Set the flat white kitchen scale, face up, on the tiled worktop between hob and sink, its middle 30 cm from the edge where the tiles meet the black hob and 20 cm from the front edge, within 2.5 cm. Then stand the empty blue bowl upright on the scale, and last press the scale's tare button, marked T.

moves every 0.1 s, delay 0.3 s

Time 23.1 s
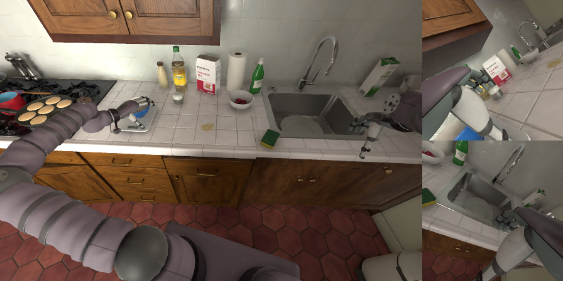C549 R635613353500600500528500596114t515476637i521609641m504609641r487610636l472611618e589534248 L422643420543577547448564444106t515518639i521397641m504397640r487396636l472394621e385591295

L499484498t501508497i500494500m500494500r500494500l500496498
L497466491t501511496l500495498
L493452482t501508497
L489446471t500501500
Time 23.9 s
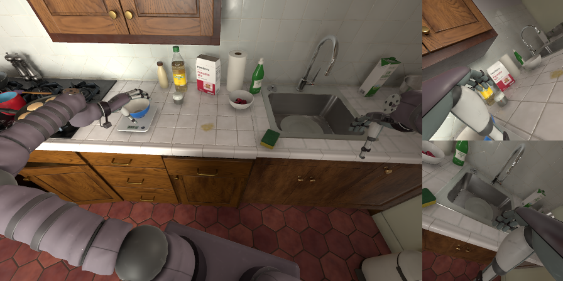C549 R635613353500600500528500596114t515476637i521609641m504609641r487610636l472611618e589534248 L418625412544577547448564444114t515525637i521391641m504391640r487390636l472390619e387579286

hold
hold
hold
hold
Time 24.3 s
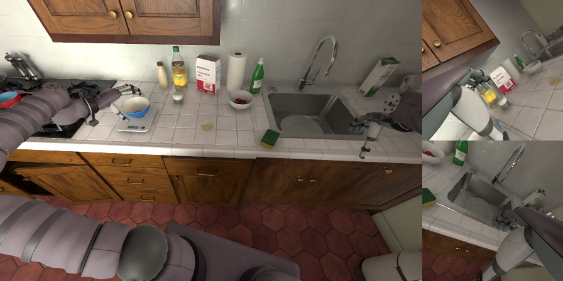C549 R635613353500600500528500596114t515476637i521609641m504609641r487610636l472611618e589534248 L416618407544576547448564444114t515525637i521390641m504391640r487390636l472390619e388575280

hold
hold
L499500499
hold
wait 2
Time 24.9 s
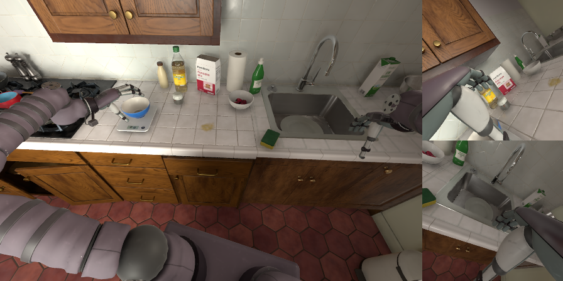C549 R635613353500600500528500596114t515476637i521609641m504609641r487610636l472611618e589534248 L416618407544576547448564444114t515525637i521390641m504391640r487390636l472390619e388575280

hold
hold
hold
hold
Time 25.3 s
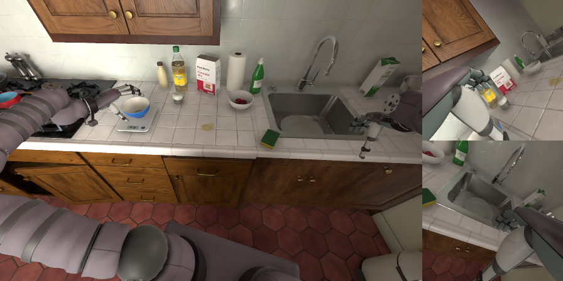C549 R635613353500600500528500596114t515476637i521609641m504609641r487610636l472611618e589534248 L416619407544576547448564444114t515525637i521390641m504391640r487390636l472390619e388575280

hold
hold
hold
hold
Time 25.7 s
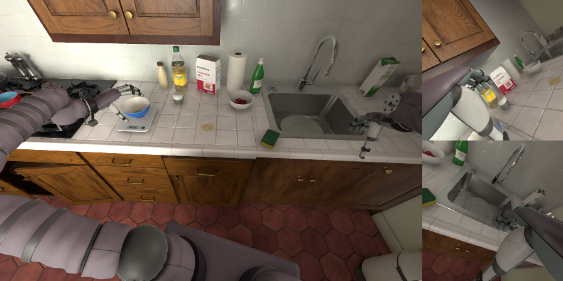C549 R635613353500600500528500596114t515476637i521609641m504609641r487610636l472611618e589534248 L416619407544576547448564444114t515525637i521390641m504391640r487390636l472390619e388575280

hold
hold
hold
hold
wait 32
done
